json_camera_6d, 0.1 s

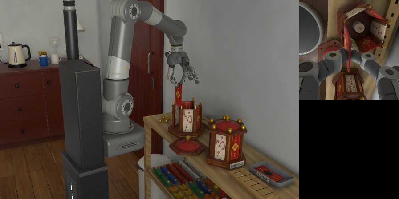R 153 -87 1861, 8 92 39, 87 -26 42, 0, tips 0 -12 175, 30 97 176, 0 9 177, -30 95 176. Base. Camera 826, 0 -94 -33
{"arm": {"position": [0.153, -0.087, 1.861], "rotation": [-0.487, -0.307, 0.818, 0.870, -0.258, 0.421], "gripper": 0.000, "thumb": [0.000, -0.012, 0.175], "index": [0.030, 0.097, 0.176], "middle": [0.000, 0.009, 0.177], "ring": [-0.030, 0.095, 0.176]}, "base": [0.000, 0.000, 0.000]}

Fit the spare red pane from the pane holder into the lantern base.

{"arm": {"position": [0.152, -0.075, 1.866], "rotation": [-0.487, -0.306, 0.818, 0.869, -0.260, 0.421], "gripper": 0.000, "thumb": [0.000, -0.006, 0.173], "index": [0.030, 0.097, 0.176], "middle": [0.000, -0.001, 0.173], "ring": [-0.030, 0.095, 0.176]}, "base": [0.000, 0.000, 0.000]}
